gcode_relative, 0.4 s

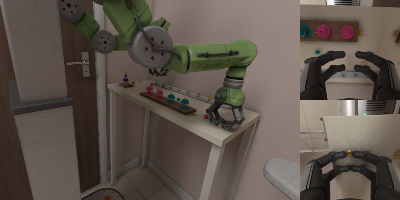R 392 -321 0, 0 0 -100, 1 100 0, 12, tips 19 -15 130, 18 13 131, -18 7 130, -18 -7 130. L 447 101 104, 0 0 -100, 1 100 0, 21, tips 18 19 130, 18 -18 130, -18 -18 130, -18 18 130. Base. Camera -159 -523 257, 63 70 -32, 76 -65 7

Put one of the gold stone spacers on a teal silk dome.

T1 G91 G1 X38.8 Y49.5 Z40.4 A0.0 B0.0 C0.0 S10.1
T2 G91 G1 X0.0 Y0.0 Z0.0 A0.0 B0.0 C0.0 S21.4
